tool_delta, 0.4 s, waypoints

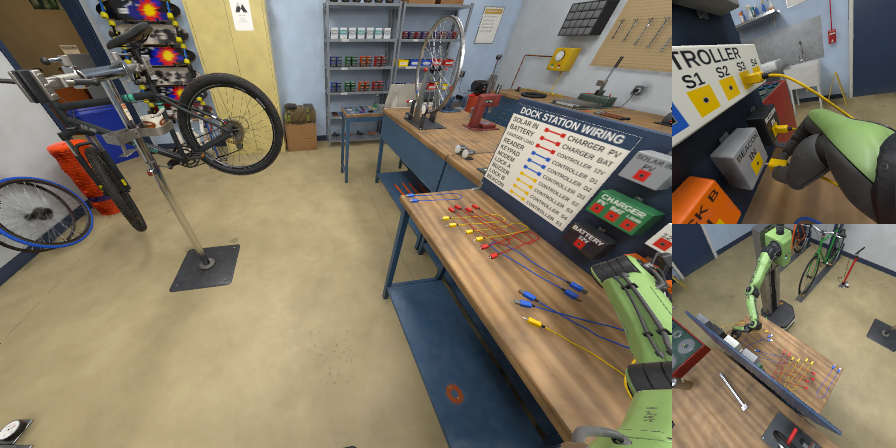R 788 504 216, 75 66 6, 14 -6 -99, 2, tips 17 35 124, 16 59 125, 7 45 62, -10 44 55. Base. Head -8 39. Camera 600, 0 63 77, 100 0 0

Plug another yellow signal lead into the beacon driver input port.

R506501507502500502498t501520493i503481492m500500500r500500500 B500500500
